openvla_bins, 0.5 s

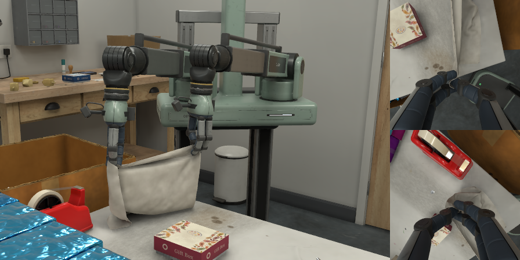R -196 76 1115, -6 100 7, -7 -7 99, 0, tips 0 -3 144, 12 6 147, -12 3 147. L 5 51 1235, -7 98 16, -50 -17 85, 0, tips 0 0 142, 12 -5 147, -12 4 142. Camera 1259, 2 -97 -23

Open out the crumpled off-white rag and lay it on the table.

111 69 153 148 155 128 0 128 128 128 128 128 128 128 128 128 106 67 161 139 130 120 0 128 128 128 128 128 128 128 128 128
